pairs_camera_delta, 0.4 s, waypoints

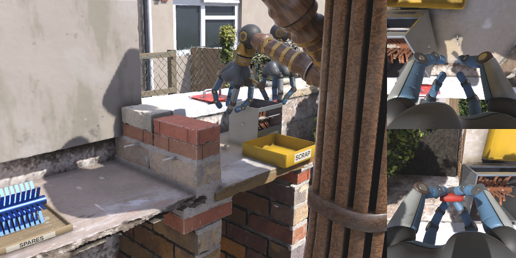R 355 -120 1753, 1 97 25, -100 0 2, 31, tips 0 -27 178, 24 -2 178, -2 24 177, -24 3 178. L 136 -87 1577, -22 84 49, -6 49 -87, 48, tips 0 34 179, 33 0 178, 0 -33 179, -33 0 179. Base. Camera 488, -1 -97 -25

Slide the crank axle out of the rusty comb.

R: position x=+10 y=-3 z=+9 grip=-16 thumb thumb_x=+0 thumb_y=+8 thumb_z=-4 index index_x=-11 index_y=+4 index_z=-6 middle middle_x=+4 middle_y=-12 middle_z=-6 ring ring_x=+12 ring_y=-6 ring_z=-6 | L: position x=+38 y=-60 z=+21 rotation rx=-4.2 ry=+0.8 rz=-3.5 grip=+1 thumb thumb_x=+0 thumb_y=+0 thumb_z=+0 index index_x=+0 index_y=+0 index_z=+0 middle middle_x=+0 middle_y=-1 middle_z=+0 ring ring_x=+0 ring_y=+0 ring_z=+0 | base forward=+0 left=+0 turn_left=+0.0
